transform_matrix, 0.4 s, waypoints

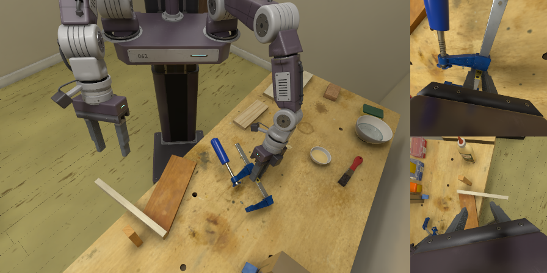R 544 -171 284, 32 1 -95, -33 -93 -12, 62. L 554 270 72, 21 -17 -96, -39 89 -25, 19. Camera 887 4 776, -59 12 -80, 11 99 6
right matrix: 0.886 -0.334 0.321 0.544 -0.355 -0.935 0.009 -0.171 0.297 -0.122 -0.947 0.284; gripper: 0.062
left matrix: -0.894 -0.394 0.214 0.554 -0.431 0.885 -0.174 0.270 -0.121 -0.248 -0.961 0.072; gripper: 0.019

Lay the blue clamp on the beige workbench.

right matrix: 0.889 -0.328 0.320 0.545 -0.349 -0.937 0.008 -0.171 0.298 -0.119 -0.947 0.284
left matrix: -0.930 -0.196 0.311 0.572 -0.217 0.976 -0.033 0.304 -0.297 -0.098 -0.950 0.033; gripper: 0.000
